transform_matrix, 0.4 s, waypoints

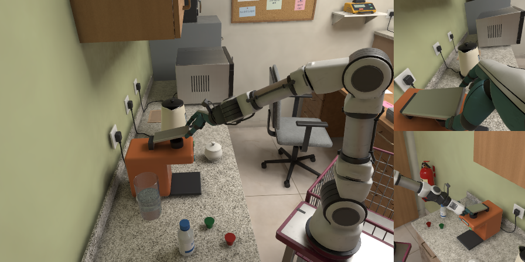R 412 -652 283, 50 -50 -71, -70 -71 0, 41, tips 15 9 124, 15 85 125, 6 45 63, -10 42 56. Camera 1038 18 812, -61 -61 -50, -69 72 -3
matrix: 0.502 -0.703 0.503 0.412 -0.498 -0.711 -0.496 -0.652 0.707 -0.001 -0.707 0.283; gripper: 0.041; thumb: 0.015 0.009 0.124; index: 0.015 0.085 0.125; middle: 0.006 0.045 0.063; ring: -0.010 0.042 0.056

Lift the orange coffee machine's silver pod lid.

matrix: 0.503 -0.702 0.503 0.439 -0.496 -0.712 -0.497 -0.680 0.708 0.001 -0.707 0.354; gripper: 0.026; thumb: 0.018 0.051 0.114; index: 0.019 0.043 0.114
